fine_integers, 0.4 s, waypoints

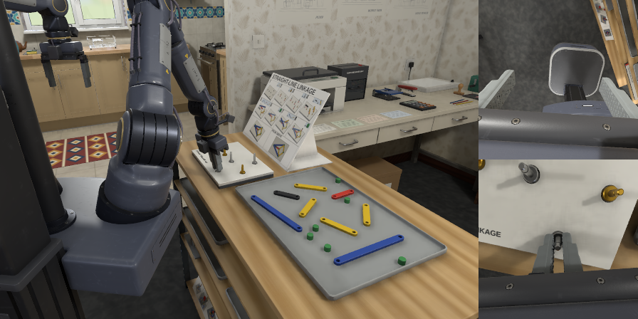R 432 -259 44, 15 -12 -98, -64 -77 0, 10. L 402 193 326, 0 0 -100, 0 -100 0, 110. Base. Camera -544 -484 536, 89 14 -42, 14 -99 -2
43175,-25860,4412,28792,-10412,2836,1045,40185,19258,32619,31412,0,-31,11000,0,0,0

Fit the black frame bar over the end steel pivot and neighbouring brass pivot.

43202,-25938,4656,28787,-10420,2837,1742,40203,19244,32635,31416,0,-14,11000,3,0,-1
